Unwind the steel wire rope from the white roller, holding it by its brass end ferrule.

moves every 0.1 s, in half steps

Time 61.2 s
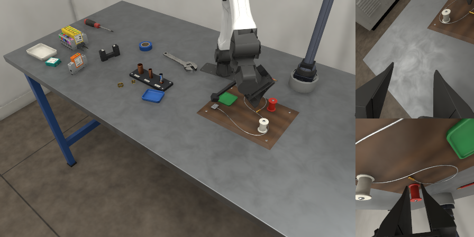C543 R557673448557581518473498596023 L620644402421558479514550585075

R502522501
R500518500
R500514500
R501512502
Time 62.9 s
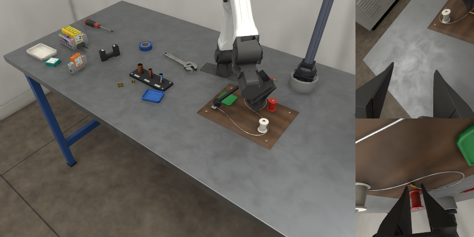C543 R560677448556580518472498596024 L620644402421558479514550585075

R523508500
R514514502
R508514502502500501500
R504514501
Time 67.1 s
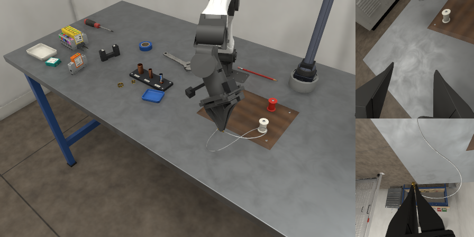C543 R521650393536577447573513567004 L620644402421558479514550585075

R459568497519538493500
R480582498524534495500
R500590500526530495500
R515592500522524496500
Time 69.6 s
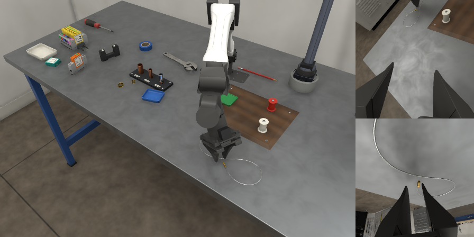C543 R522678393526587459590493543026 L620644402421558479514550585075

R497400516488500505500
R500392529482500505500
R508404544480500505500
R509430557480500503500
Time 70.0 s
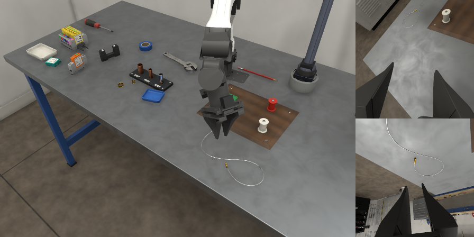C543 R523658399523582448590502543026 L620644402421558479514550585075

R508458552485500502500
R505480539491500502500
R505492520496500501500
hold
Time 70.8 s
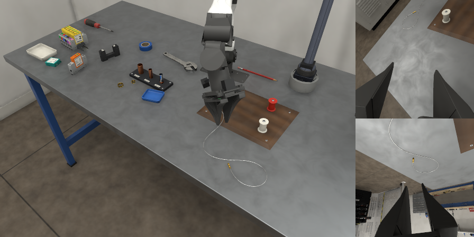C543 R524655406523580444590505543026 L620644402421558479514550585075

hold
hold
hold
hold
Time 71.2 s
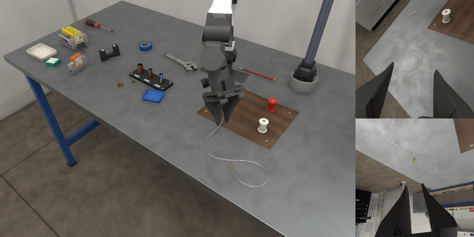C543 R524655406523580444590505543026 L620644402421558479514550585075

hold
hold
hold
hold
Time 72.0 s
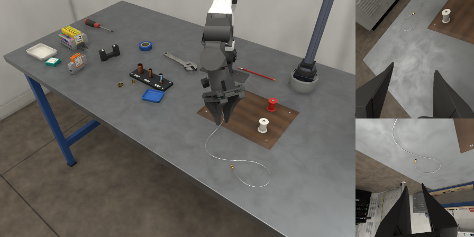C543 R524655406523580444590505543026 L620644402421558479514550585075

hold
hold
hold
hold
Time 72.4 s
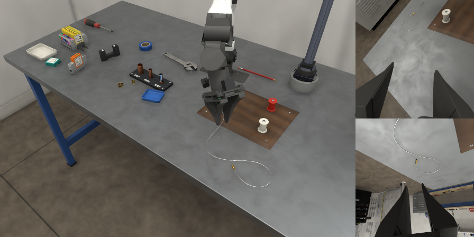C543 R524655406523580444590505543026 L620644402421558479514550585075

hold
hold
hold
hold
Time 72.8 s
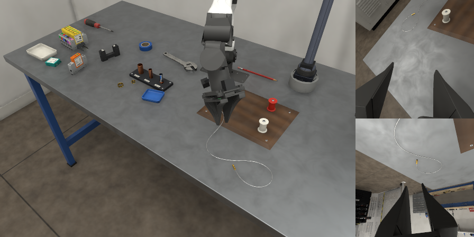C543 R524655406523580444590505543026 L620644402421558479514550585075

hold
hold
hold
hold
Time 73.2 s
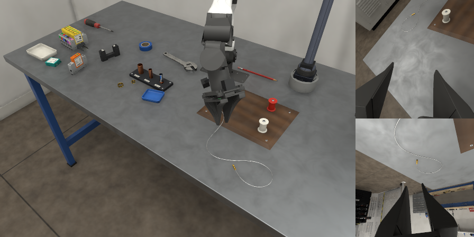C543 R524655406523580444590505543026 L620644402421558479514550585075

hold
hold
hold
hold
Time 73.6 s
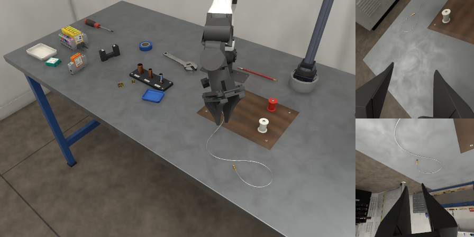C543 R524655406523580444590505543026 L620644402421558479514550585075

done
